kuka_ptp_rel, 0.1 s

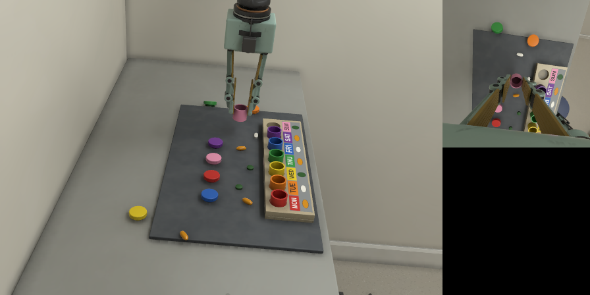R joints 13 39 105 1 36 42, 773 -169 102, 1 1 -100, -83 -55 -2, 35. Torso joints 145. Base. Camera 103 904 766, 47 -70 -54, -80 -59 7

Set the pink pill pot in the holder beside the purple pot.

PTP_REL {A1 1.46, A2 -0.53, A3 1.53, A4 -0.01, A5 -1.01, A6 -1.45}
GRIP(27.6)
